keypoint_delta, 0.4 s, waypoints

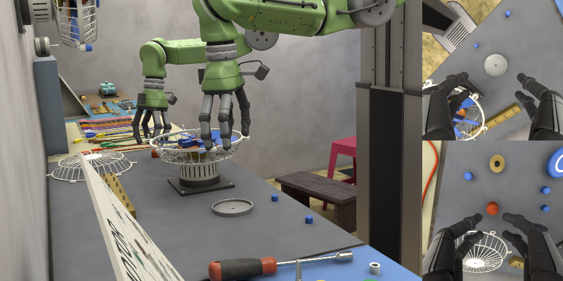R -198 300 1390, -14 98 -16, 75 0 -66, 35, tips 18 -26 147, 18 25 147, -18 26 147, -18 -26 147. L 19 204 937, 1 100 3, -39 3 -92, 86, tips 19 51 147, 18 -51 147, -18 -51 147, -18 52 147. Base. Camera 355, -1 22 98, 100 7 0

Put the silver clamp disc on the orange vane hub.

R500500500496500503503500497t500500500i500500500m500500500r500500500 L503639495489497493503504496t500500500i500500500m500499500r500500500 B500500500
